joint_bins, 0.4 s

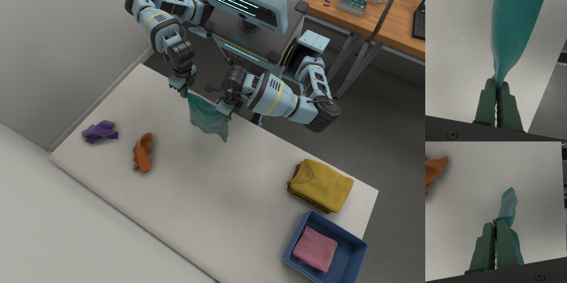R joints 154 27 -103 102 -64 86 -18, 469 -92 1076, 9 0 -100, -100 1 -9, 5. L joints 136 31 -81 104 105 -102 -14, 467 114 1077, 8 0 -100, -100 0 -8, 5. Torso joints 380. Base. Camera 900 321 1898, -35 -22 -91, -55 84 1

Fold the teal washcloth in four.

128 128 128 128 128 128 128 0 128 128 128 128 128 128 128 0 128 134 179 127
